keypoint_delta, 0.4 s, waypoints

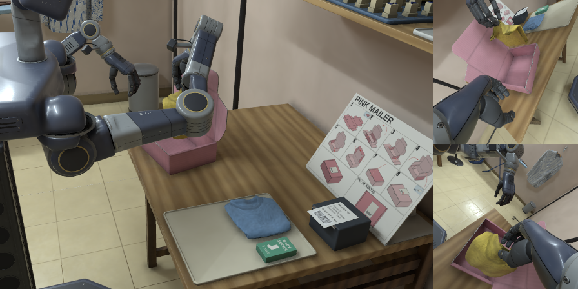R -81 544 1343, 0 100 -2, -56 2 83, 13, tips 16 34 124, 21 62 125, 5 62 125, -12 63 121, -27 59 109. L -300 637 1503, 0 100 -1, -98 0 19, 35, tips 15 -22 124, 21 -71 125, 4 -72 125, -12 -72 122, -28 -74 109. Base. Camera 1596, 3 49 87, 100 -5 0

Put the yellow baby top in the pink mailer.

R479503530491500515506499493t504539479i499478491m500489495r500497499l500500500 L500500500504500500495500502t500500500i500500500r500500500l500500500 B500500500
